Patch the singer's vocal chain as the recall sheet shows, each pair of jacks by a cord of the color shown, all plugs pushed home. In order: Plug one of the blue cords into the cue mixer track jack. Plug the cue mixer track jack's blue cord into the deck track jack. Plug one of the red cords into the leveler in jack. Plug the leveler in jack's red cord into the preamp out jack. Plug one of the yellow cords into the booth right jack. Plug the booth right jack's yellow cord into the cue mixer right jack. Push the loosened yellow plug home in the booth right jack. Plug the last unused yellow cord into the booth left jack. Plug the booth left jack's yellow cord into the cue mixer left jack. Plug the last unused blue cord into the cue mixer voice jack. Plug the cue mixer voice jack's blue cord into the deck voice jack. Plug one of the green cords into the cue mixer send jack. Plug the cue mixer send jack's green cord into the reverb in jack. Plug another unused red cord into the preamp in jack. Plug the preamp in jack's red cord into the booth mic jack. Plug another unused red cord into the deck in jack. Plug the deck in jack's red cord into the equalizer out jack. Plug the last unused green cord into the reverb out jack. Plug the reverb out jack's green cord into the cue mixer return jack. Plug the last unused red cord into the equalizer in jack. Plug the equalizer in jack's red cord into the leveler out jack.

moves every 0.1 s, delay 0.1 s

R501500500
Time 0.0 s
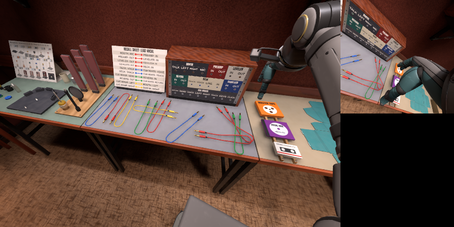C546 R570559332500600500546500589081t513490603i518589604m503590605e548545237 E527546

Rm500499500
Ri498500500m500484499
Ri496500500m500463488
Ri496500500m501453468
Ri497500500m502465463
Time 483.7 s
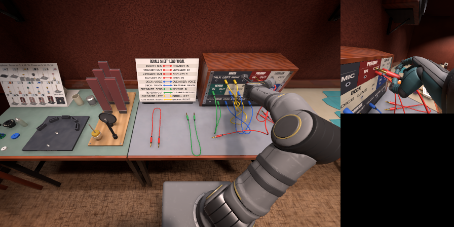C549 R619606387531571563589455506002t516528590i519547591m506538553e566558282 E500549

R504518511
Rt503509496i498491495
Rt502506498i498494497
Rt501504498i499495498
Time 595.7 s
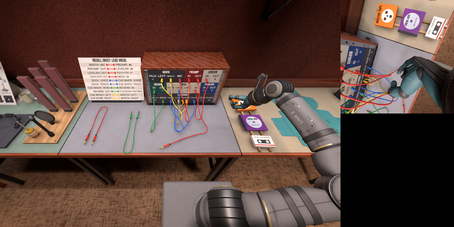C549 R570612363425539554546589500013t514521591i514558591m505536563e598585259 E500549

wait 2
R500493501500498499500
R498487500500496498500
R489479497500493496500
R478476493501489493500
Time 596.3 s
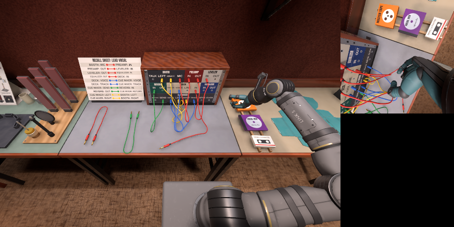C549 R570610363425539553547588501013t514521591i514558591m505536563e598584259 E500549

R462482488502484490500
R451491484503480488500
R445500482504477487500
R445505482505475486500
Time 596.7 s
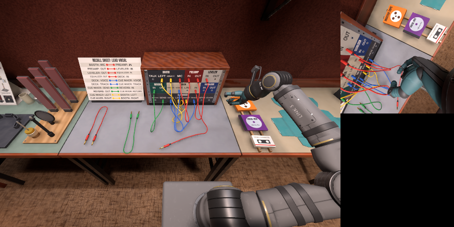C549 R560604360422546542554583510013t514521591i514558591m505536563e596581260 E500549

R448508483507474487500
R450508484508474487500
R453508484509475488500
R454507484509475488500
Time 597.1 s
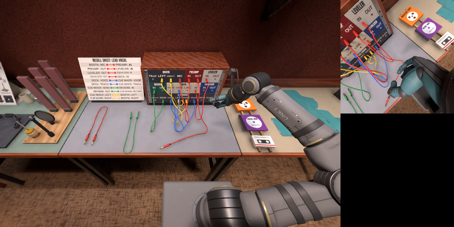C549 R543607353420556523560573532013t514521591i514558591m505536563e595579262 E500549

R455507485510475489500
R456507486511475490500
R457508486512475491500
R457509486513475492500
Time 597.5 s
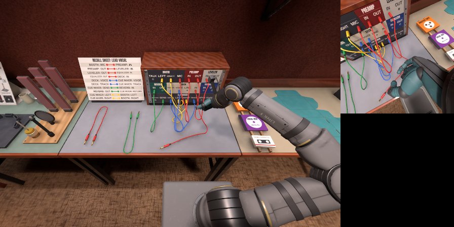C549 R528610348424565507557560556013t514521591i514558591m505536563e594579265 E500549

R458513487513475493500
R461519488514475494500
R466527490514475495500
R472534491515475495500
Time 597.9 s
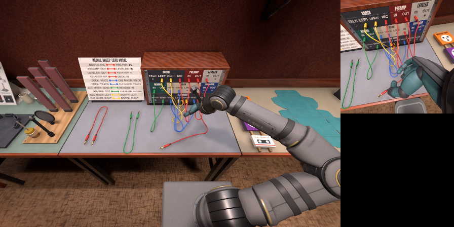C549 R513615343431572496540543581013t514521591i514558591m505536563e594581270 E500549

R479541493515475496500
R486546496515475498500
R492550498515475499500
R496554499515475500500
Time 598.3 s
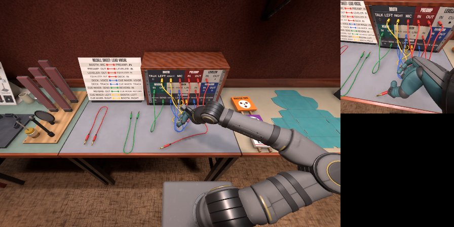C549 R506626340435576490520529594013t514521591i514558591m505536563e596585272 E500549

R498558500515475501500
R497561499515476502500
R495562499514478503500
R491560498512481503500
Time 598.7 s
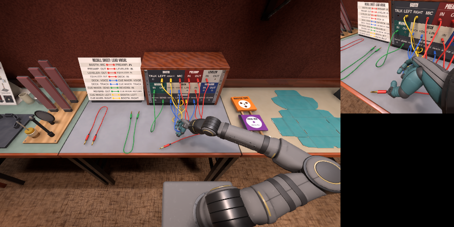C549 R505645340438577485492513599013t514521591i514558591m505536563e599596273 E500549

R490550497508486502500e500530512
R489538497505491501500e499526511
R491525497
R493517498
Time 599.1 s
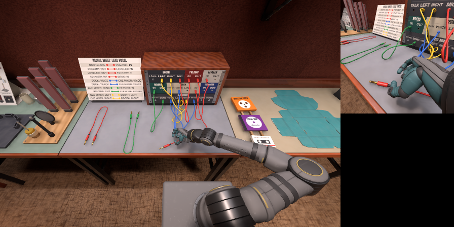C549 R502663339439577482473501596013t514521591i514558591m505536563e599607276 E500549

R496509499
R498505500
R499502500
hold
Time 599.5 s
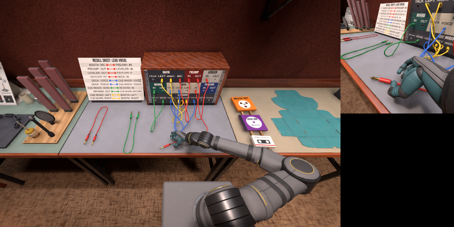C549 R500667338439577482472500596013t514521591i514558591m505536563e599611278 E500549

hold
hold
R498502500
R495505500500501500500
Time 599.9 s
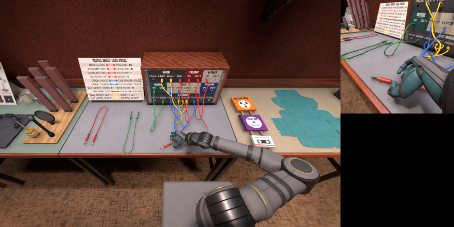C549 R500667338439577482472500596013t514521591i514558591m505536563e599611278 E500549

R490509499
R486513498500502500500
R485516497
R487517497501502500500
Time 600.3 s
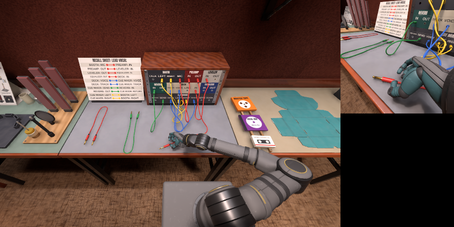C549 R497670338439577483473500596013t514521591i514558591m505536563e598615279 E500549

R491515498e496524500
R495513499e497518499
R498509500e498511499
R500506500e499506499
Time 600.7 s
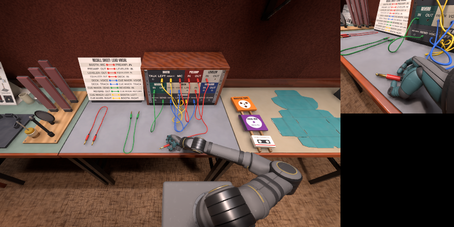C549 R494675337439578484475499597013t514521591i514558591m505536563e596623280 E500549

R500503500
hold
Rt500499500
Rm500501500
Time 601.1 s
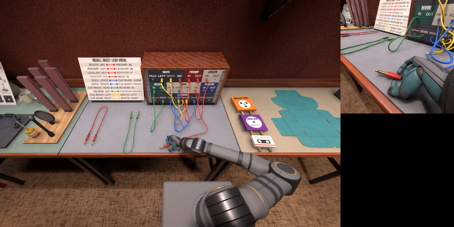C549 R493676337439578484475500597013t514522590i514558591m505536563e596625280 E500549

hold
Rt499499501
Ri500500501
Rm499500500
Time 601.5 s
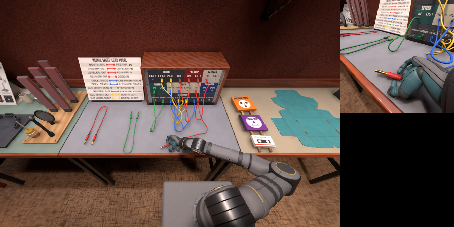C549 R493676337439578484475499597013t515521590i514557591m505537562e596625280 E500549

Rt500504501i501496501
Rt500504500i500495500
Rt500504500i500495500
Ri500495500m501500501
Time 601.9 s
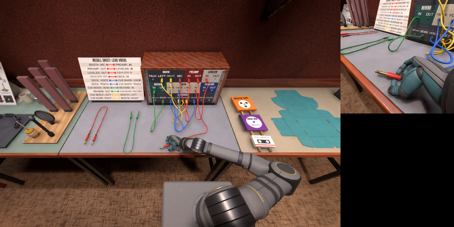C549 R493676337439578484475499597009t515524591i515554592m505537562e596625280 E500549

Rt500502500i501495500
Rt500502500i501495500
Rt500503500i501495500
Rt499500499i500498499
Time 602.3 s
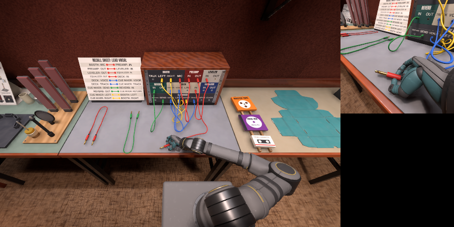C549 R493676337439578484475499597004t515526591i516549592m506537562e596625280 E500549

Rt500505498i501494497m500500498
Rt500509495i501490494m500500497
Rt501511495i502489494
Rm500500497
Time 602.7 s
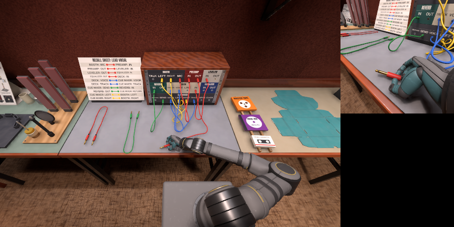C549 R493676337439578484475499597002t515527590i515547591m506537560e596625280 E500549

hold
Rm500500497
hold
hold
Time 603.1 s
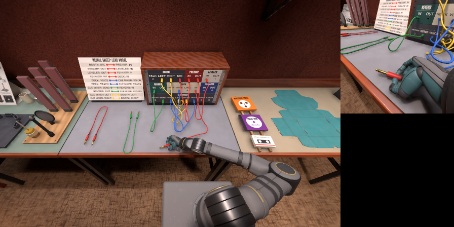C549 R493676337439578484475500597002t515528590i516547591m506537557e596625280 E500549

Rm500500498
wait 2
R501497500m500500498
R502493501
R505485501t500509497i501492496m500501498
